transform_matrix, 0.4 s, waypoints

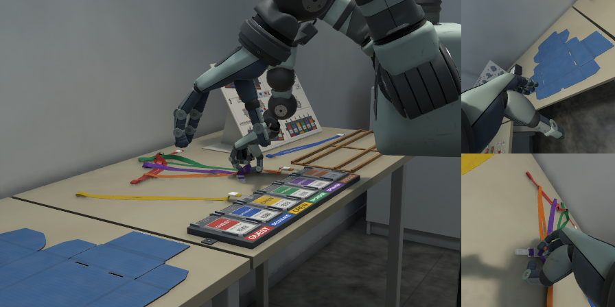R 430 -261 21, -1 0 -100, 93 -36 -1, 15, tips 14 20 90, 14 59 92, 6 37 63, -8 34 55. L 327 458 270, 0 0 -100, -100 0 0, 81, tips 13 10 103, 18 -89 104, 3 -90 105, -11 -90 102. Base. Camera 173 1155 427, 20 -95 -24, -98 -20 -2
right matrix: 0.360 0.933 -0.009 0.430 0.933 -0.360 -0.001 -0.261 -0.004 -0.008 -1.000 0.021; gripper: 0.015; thumb: 0.014 0.020 0.090; index: 0.014 0.059 0.092; middle: 0.006 0.037 0.063; ring: -0.008 0.034 0.055
left matrix: 0.000 -1.000 -0.002 0.327 -1.000 0.000 -0.002 0.458 0.002 0.002 -1.000 0.270; gripper: 0.081; thumb: 0.013 0.010 0.103; index: 0.018 -0.089 0.104; middle: 0.003 -0.090 0.105; ring: -0.011 -0.090 0.102
base: 0.000 0.000 0.000

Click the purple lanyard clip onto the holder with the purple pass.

right matrix: 0.094 0.996 -0.007 0.437 0.996 -0.094 0.001 -0.269 0.001 -0.008 -1.000 0.021; thumb: 0.014 0.020 0.091
left matrix: 0.000 -1.000 -0.003 0.327 -1.000 0.000 -0.001 0.457 0.001 0.003 -1.000 0.270
